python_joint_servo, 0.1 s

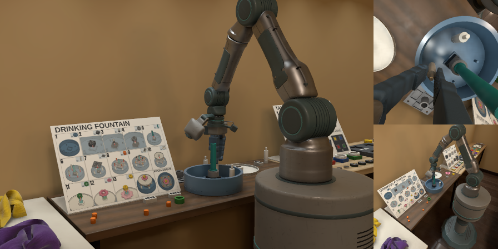R joints 12 29 119 4 33 -31, 486 -90 93, -1 4 -100, -26 96 4, 18. Torso joints 180. Base. Camera -619 1073 470, 73 -67 -14, -68 -74 -1
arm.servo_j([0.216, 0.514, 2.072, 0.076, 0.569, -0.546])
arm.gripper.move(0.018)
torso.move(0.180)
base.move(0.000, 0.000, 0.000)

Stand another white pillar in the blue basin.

arm.servo_j([0.216, 0.524, 2.071, 0.078, 0.559, -0.549])
arm.gripper.move(0.000)
